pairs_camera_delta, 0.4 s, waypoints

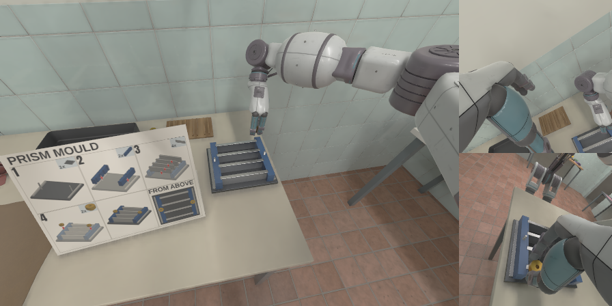R 110 -99 709, 0 66 75, -17 74 -65, 18, tips 22 37 153, 30 76 154, 6 76 154. L -36 -357 295, 0 66 75, 20 74 -64, 119, tips 22 14 152, 30 -130 154, 6 -130 154. Base. Head -11 49. Camera 575, 0 -66 -75

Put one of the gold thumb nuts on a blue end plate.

R: position x=+14 y=+33 z=-31 rotation rx=-0.3 ry=-14.8 rz=-17.2 grip=-15 thumb thumb_x=+1 thumb_y=+24 thumb_z=-7 index index_x=-1 index_y=-16 index_z=-5 middle middle_x=+1 middle_y=-9 middle_z=-4 | L: position x=+0 y=+0 z=+0 | base forward=+0 left=+0 turn_left=+0.0 | head pan=+0.0 tilt=+0.1
